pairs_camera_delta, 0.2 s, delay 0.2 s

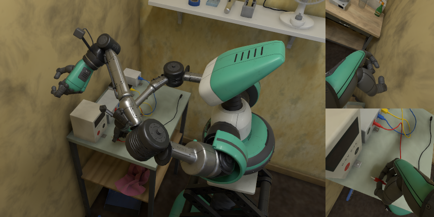R -218 150 1388, -40 80 45, 34 -32 88, 0, tips 18 35 106, 19 57 107, 7 45 64, -10 42 57, -21 42 51. L -354 -81 953, -88 14 45, 7 -91 42, 14, tips 17 -27 107, 17 -67 108, 6 -44 74, -10 -40 66, -22 -39 60. Base. Camera 1901, 6 -73 -68

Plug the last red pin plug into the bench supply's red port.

R: position x=-38 y=-11 z=+10 rotation rx=+0.3 ry=-2.5 rz=-0.9 grip=-1 thumb thumb_x=+1 thumb_y=+3 thumb_z=-1 index index_x=+1 index_y=-3 index_z=-2 middle middle_x=+0 middle_y=+0 middle_z=+0 ring ring_x=+0 ring_y=+0 ring_z=+0 little little_x=+0 little_y=+0 little_z=+0 | L: position x=+0 y=+0 z=+0 grip=+1 thumb thumb_x=-1 thumb_y=+0 thumb_z=+0 index index_x=+0 index_y=+0 index_z=+0 middle middle_x=+0 middle_y=+0 middle_z=+0 little little_x=+1 little_y=+0 little_z=+0 | base forward=+0 left=+0 turn_left=+0.0
